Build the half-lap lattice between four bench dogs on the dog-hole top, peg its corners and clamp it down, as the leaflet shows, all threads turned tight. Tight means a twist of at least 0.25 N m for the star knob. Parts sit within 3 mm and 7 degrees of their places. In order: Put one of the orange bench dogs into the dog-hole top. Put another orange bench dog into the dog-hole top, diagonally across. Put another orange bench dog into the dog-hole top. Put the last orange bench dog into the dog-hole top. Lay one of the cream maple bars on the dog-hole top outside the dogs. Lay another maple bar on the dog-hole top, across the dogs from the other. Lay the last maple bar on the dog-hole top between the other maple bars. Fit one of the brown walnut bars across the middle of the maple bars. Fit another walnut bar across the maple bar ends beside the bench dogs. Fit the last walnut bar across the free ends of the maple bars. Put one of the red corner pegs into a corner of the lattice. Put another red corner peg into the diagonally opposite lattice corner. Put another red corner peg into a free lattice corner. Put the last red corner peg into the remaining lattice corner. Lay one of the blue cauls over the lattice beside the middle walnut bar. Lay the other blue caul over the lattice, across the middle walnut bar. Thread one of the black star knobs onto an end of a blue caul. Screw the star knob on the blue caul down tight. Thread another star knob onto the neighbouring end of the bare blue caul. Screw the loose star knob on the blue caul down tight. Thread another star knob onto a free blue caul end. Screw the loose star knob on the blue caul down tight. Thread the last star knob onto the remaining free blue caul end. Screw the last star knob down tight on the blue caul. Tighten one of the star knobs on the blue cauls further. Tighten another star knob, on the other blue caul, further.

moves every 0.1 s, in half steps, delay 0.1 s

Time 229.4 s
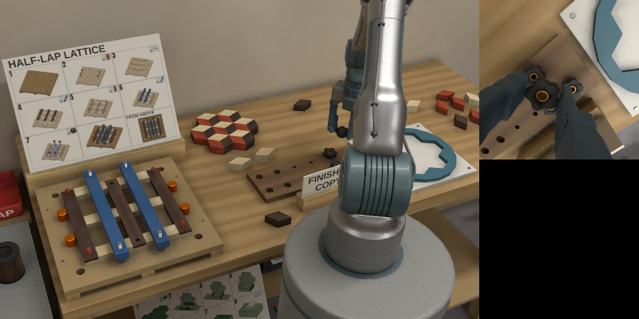C538 R580741598500600501587500451039e575605539

R400470421498470501500
R398484419498468501500
R397494417498468501500
R396498418499468503500
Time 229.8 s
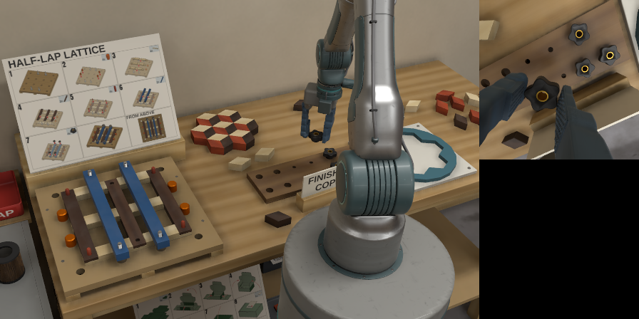C538 R561735584501600500595499470039e564594527

R396498417499468502500
R396498416498468502500
R396500417498468502500
R396500417498468502500
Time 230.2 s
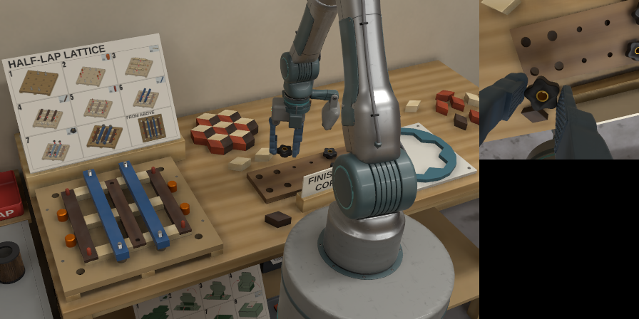C538 R537735564501600500600499496039e553590518

R395500417498466502500
R396498417500466502500
R397498417500468502500
R397500416498468502500
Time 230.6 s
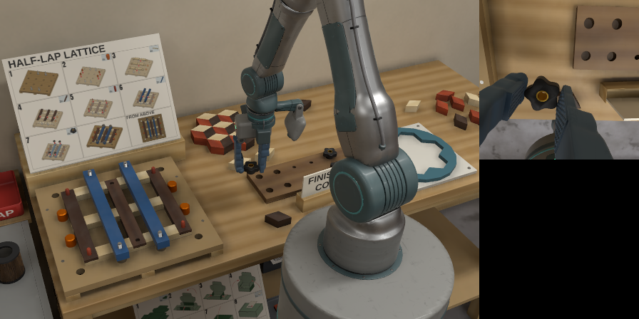C538 R515735547501600501598499521039e542588509

R396500417497468503500
R396500418497468503500
R396500418499468502500
R397500417499468502500
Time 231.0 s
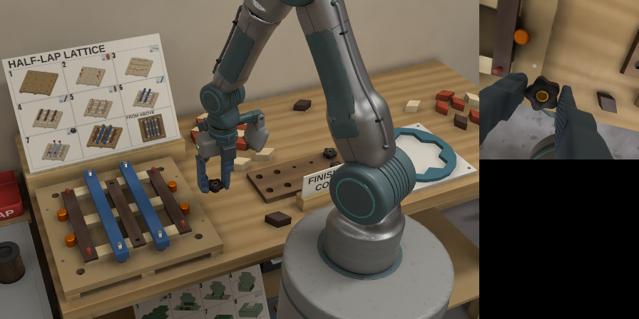C538 R493735529501600500590499543039e531588500

R397502417496468503500
R401508420496470502500
R414520431499474502500
R431528445499478502500
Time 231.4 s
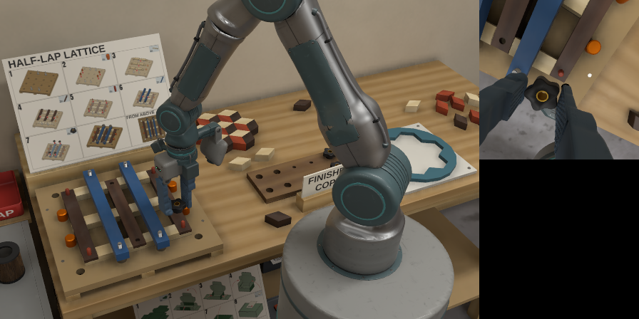C538 R471736512501600500578499562039e519591492

R456528466497486503500
R481526483
R497516494500498503500
R501504499
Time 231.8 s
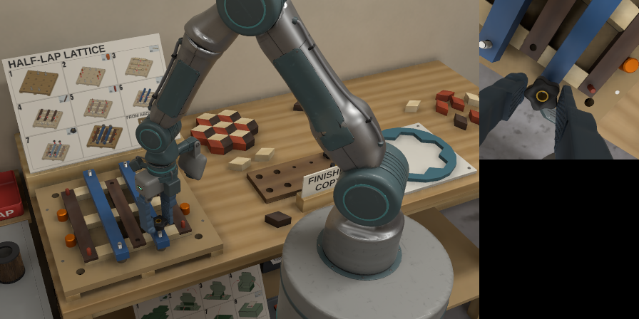C538 R463742506500600500572500569039e510596489

R501498499500500500500
hold
hold
R503500500
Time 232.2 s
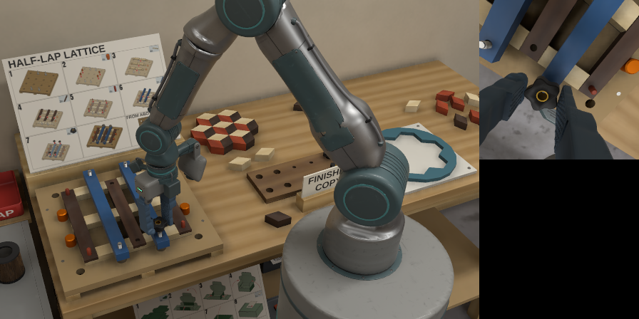C538 R463743506500600500572500569039e510597490

R504502501
R504504501
R503506500
R501506499
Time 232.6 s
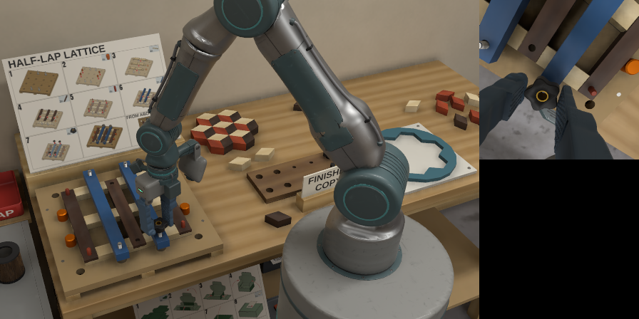C538 R463744506500600500572500569039e509598490

R501506499
R503506500
R503506500
R503498500
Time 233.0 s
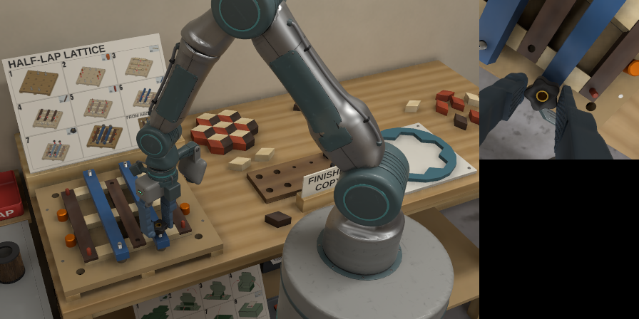C538 R463745506500600500572500569039e508598490

hold
hold
hold
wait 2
R506490497
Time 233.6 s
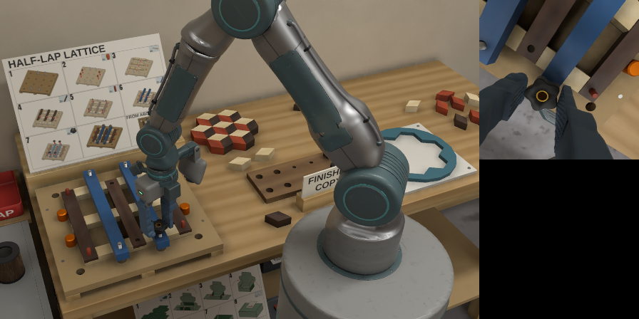C538 R463745506500600500572500569039e508598490

R507486496
R506488497
hold
hold
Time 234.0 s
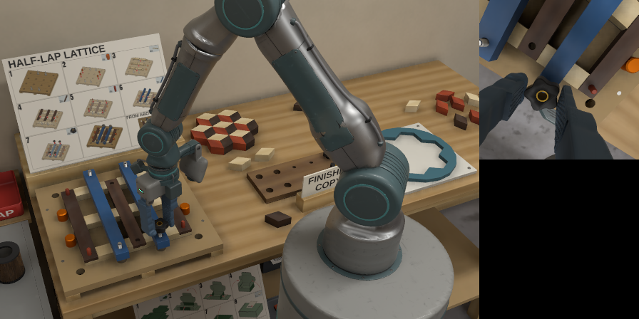C538 R464744506500600500572500569039e509597490

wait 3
R504496499
R506496500
hold
hold
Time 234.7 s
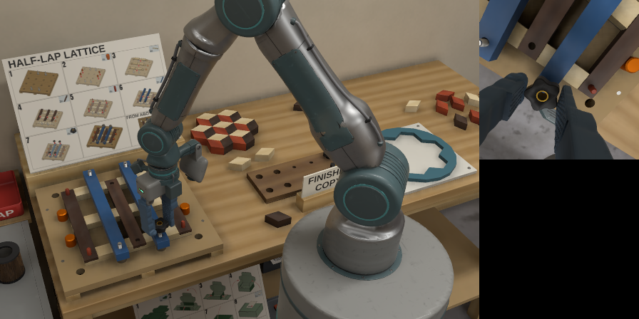C538 R464743506500600500572500569039e510597490

hold
R504498498
R503502500500498503500
R503504500
R503506500
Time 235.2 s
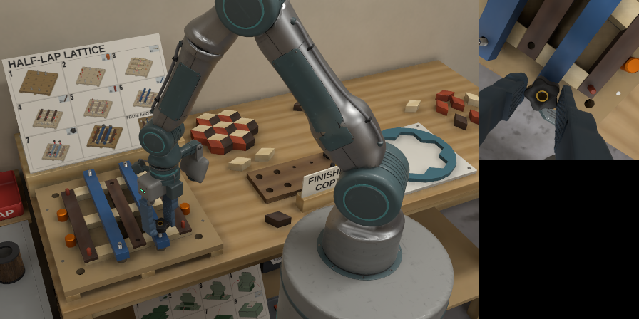C538 R464744506499600500572501570039e510597490

R501506499
R501506499
R503508497
R504512499
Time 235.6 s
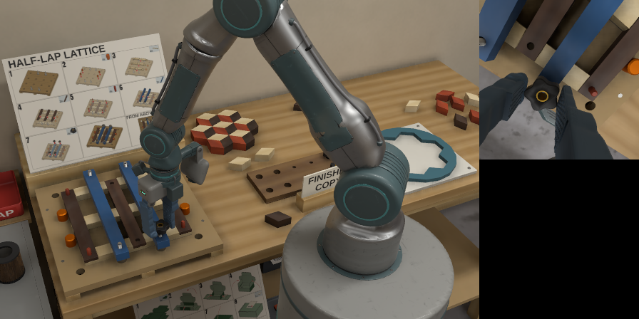C538 R464745506499600500572501570039e509598490

R503498500
hold
hold
hold
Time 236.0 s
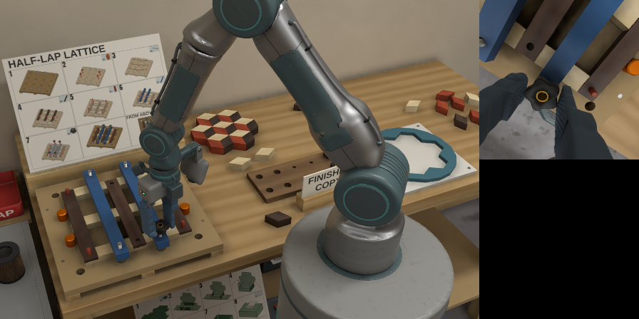C538 R464745506499600500572501570039e509598491

hold
hold
hold
R504498499
R504500499
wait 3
R501502499
R503502500
hold
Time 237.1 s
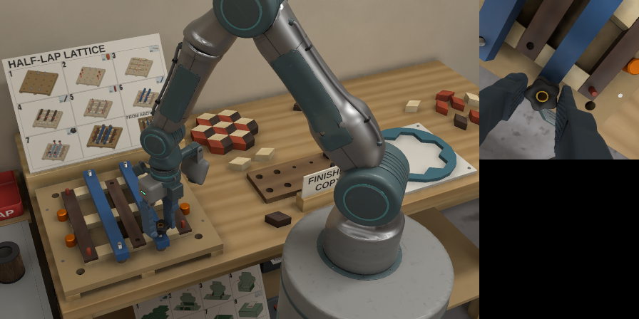C538 R464745506499600500572501570039e509598491

R504500499
hold
hold
R503500497
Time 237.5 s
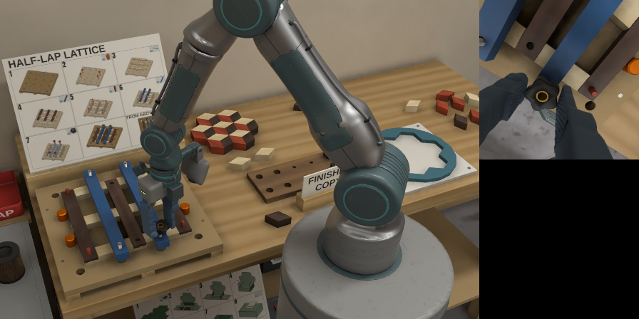C538 R464745506499600500572501570039e509598491

R501502496
R500500497
R500500500
hold
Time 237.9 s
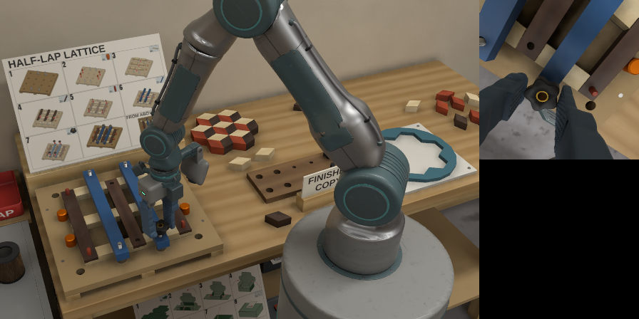C538 R464745506499600500572501570039e509598490

R503502503
R503500503
R503498500
R503498500
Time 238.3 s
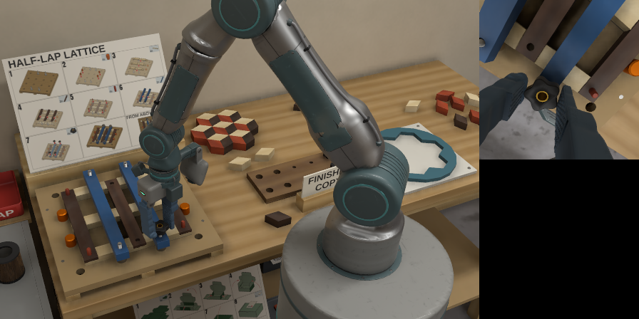C538 R464746506499600500572501570039e508598491

R503500500500500500500
R503502500
R501502499
hold
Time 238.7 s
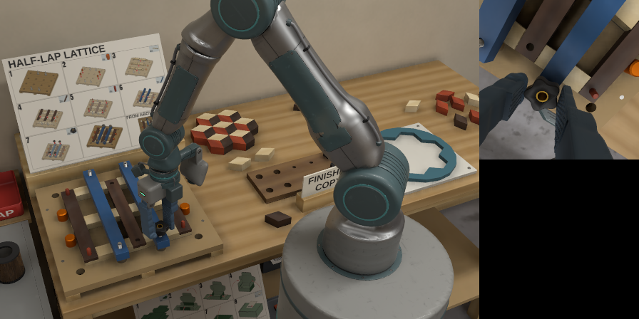C538 R464746506499600499572501570039e508599491

R501500499
R504500499499500499500
R504502499
hold
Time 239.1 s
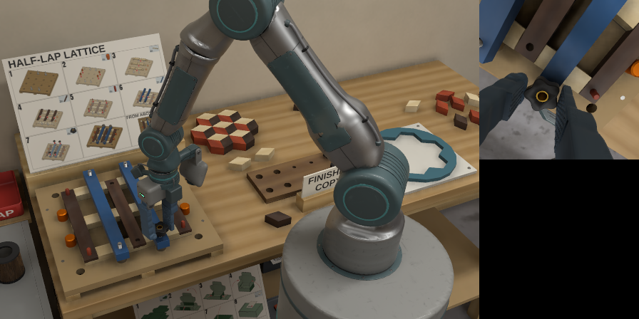C538 R464747506500600499572501570039e507599491

R504502499
R504502499500498500500
R504504499
hold
R504502499501500499500
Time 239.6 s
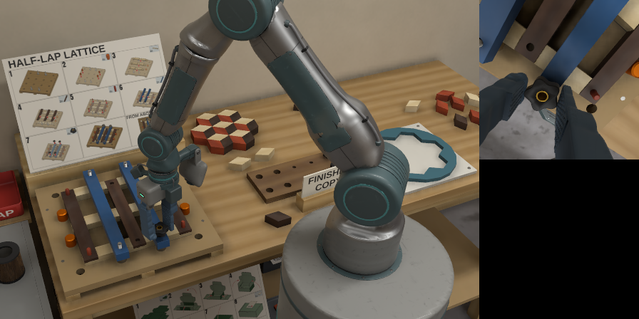C538 R464747506500600499571501570039e507600491

R504500499
R501498499500500500500
hold
hold
hold
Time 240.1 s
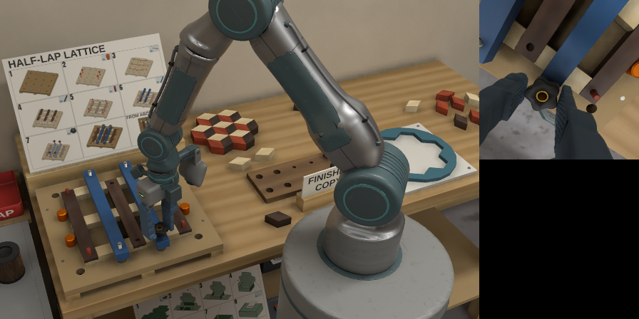C538 R464747506500600499571500570039e507600491

hold
hold
R503498500
R503500500501502501500
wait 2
R507500493501546501500
R510500484501594501500
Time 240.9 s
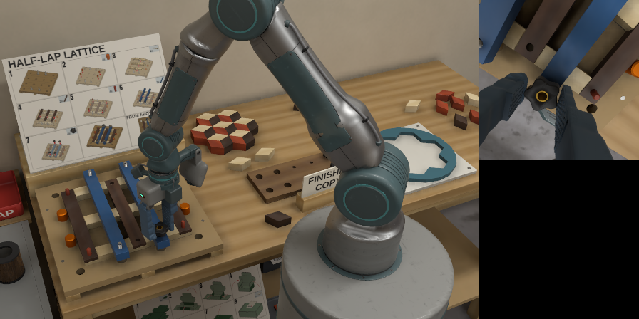C538 R464747506500600500572501570039e507599491

R509500482500612500500
R506500478497612501500
R501500478498612501500
R497500478498612502500
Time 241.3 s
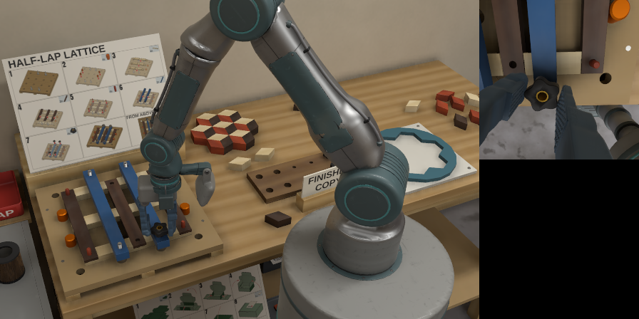C538 R465747503499600501599500513039e507599489

R492500481496612503500
R489500483497612503500
R485500486498612504500
R483500489497612503500
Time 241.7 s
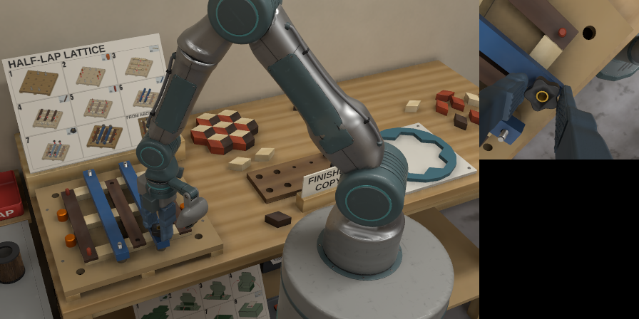C538 R463747499500600501569500428039e506599486

R481500493498612503500
R480500497499612502500
R482500501500612502500
R482500505500612504500
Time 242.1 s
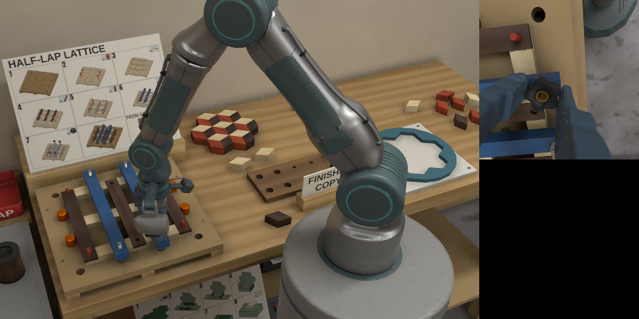C538 R460747498501600500503500400039e504600486

R484500509501612504500
R486500512499612503500
R490500516500612503500
R493500518500612503500
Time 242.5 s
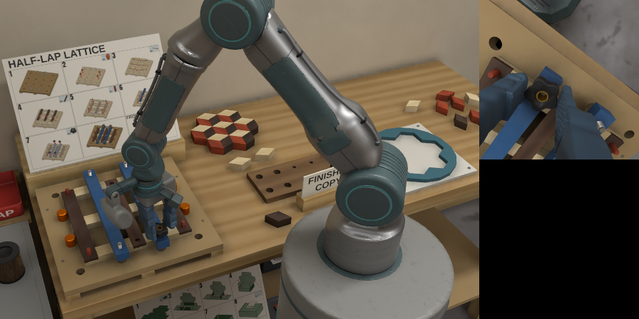C538 R456747500501600500422500438039e503602487

R497500519501612503500
R501500519501612502500
R505500518502612502500
R509500519500612502500
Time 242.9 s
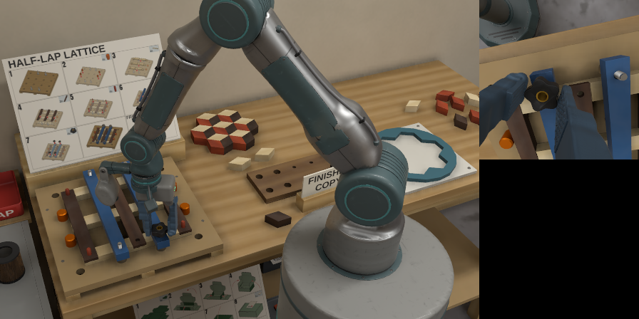C538 R455747504500600499401500516039e503602489

R513500517501612502500
R516500514500612500500
R518500510500612500500
R520500506501606498500
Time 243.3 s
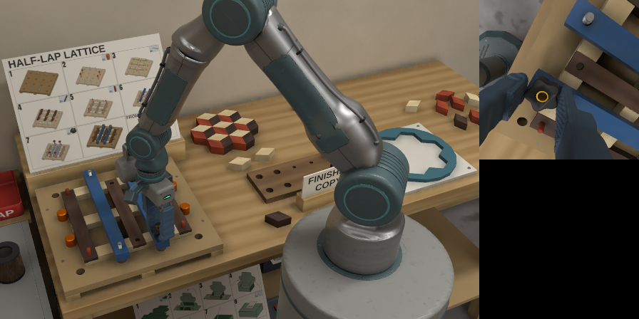C538 R457747507499600499445500583039e504602491

R514500503501568498500
hold
hold
hold
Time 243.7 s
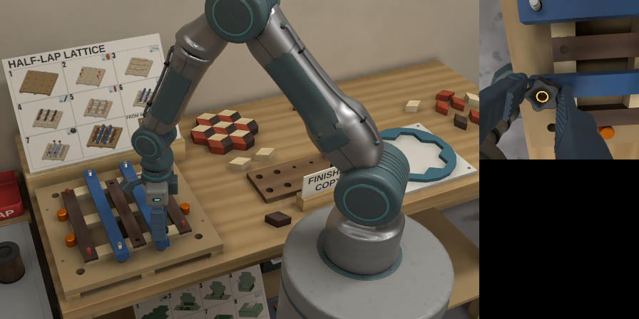C538 R460748508499600500492500600039e505601492

R502496500500500500510
R500494500500494500508
R492494499502454500500
R486494497502412500500
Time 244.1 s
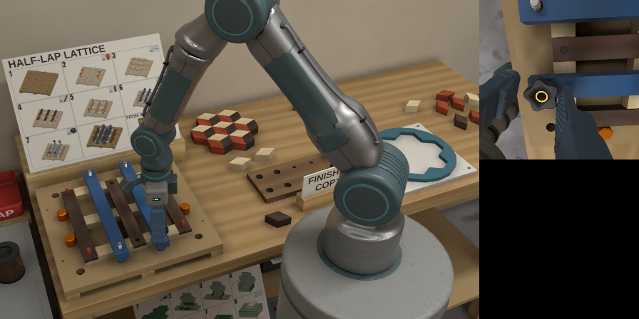C538 R459747508499600500486500599049e505601492

R484496490500392500500
R486498487500390500500
R489498485500390500500
R494498481500388500500
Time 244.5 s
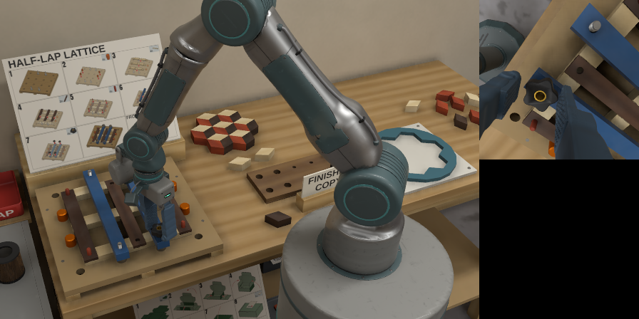C538 R455747506500600500420500560047e504602490

R497498479500388500500
R501498478500390500500
R506496479500390500500
R510496479500388500500
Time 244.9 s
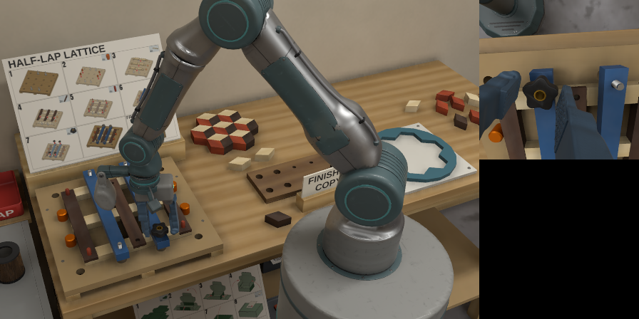C538 R454747502500600500402500481047e503602488

R512496481500388500500
R516498484500390500500
R520498486500390500500
R523498490500390500500
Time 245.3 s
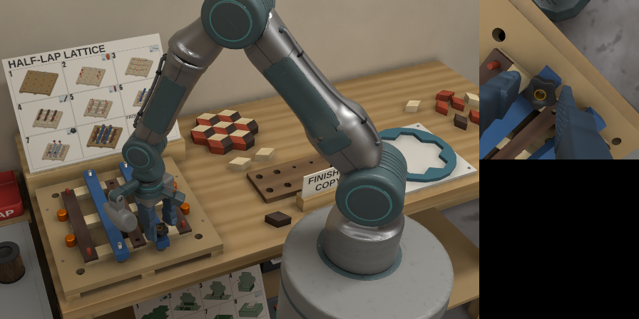C538 R457747498500600500448500415047e504601486

R524498495500390500500
R523498501500388500500
R522498503502388500500
R521496508502390500500
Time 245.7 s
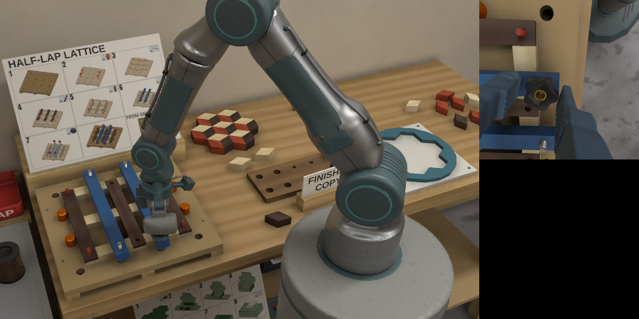C538 R461747498499600500528500404047e505599486

R519496512501390498500
R516498516501388498500
R514498517501388499500
R511498517502390499500
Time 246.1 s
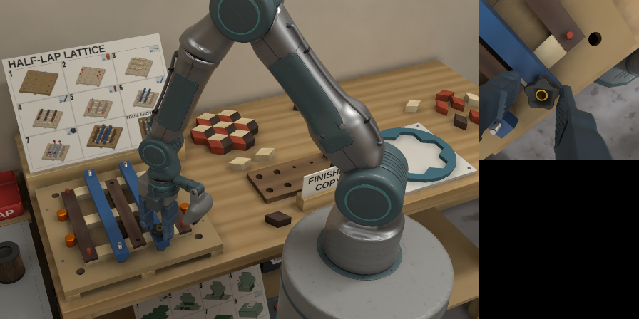C538 R465747500499600500590501456047e507598487

R505498519502390499500
R499498520500388500500
R495498518500388500500
R494498515502396501484
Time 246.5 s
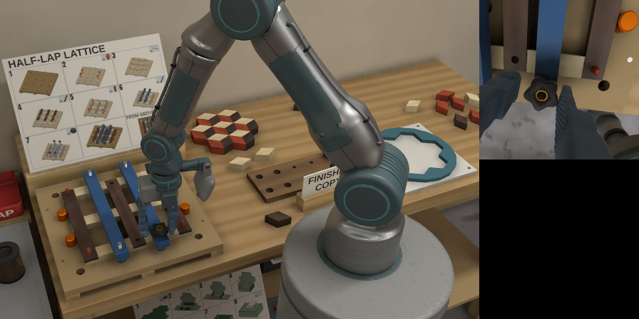C538 R465747505499600500593501536047e508599490

R495496509502434501500
R499496502
hold
R503498497500508500500
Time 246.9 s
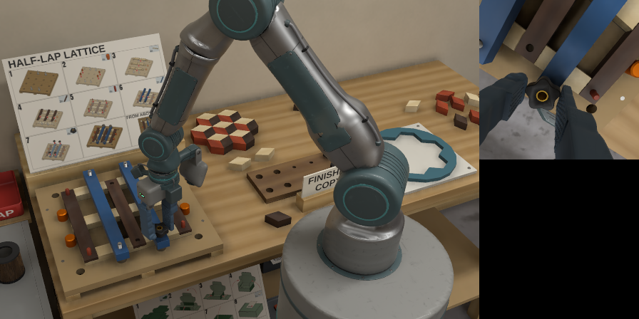C538 R463747506499600500572500570039e507599491

R506498491500546500500
R508498486500588500500
R509498482499608502500
R505498480499612502500
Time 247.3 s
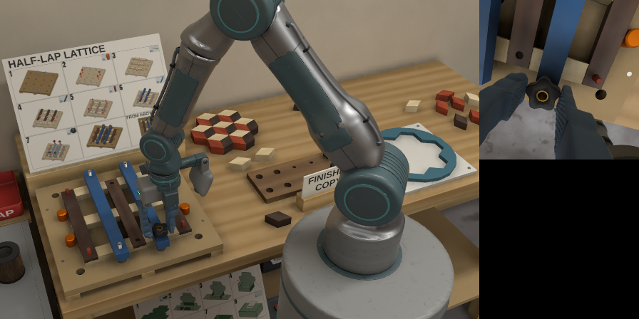C538 R465747504500600501594500533039e507599490

R501498480498612501500
R496498480498612502500
R492498481498612502500
R489498483497612503500
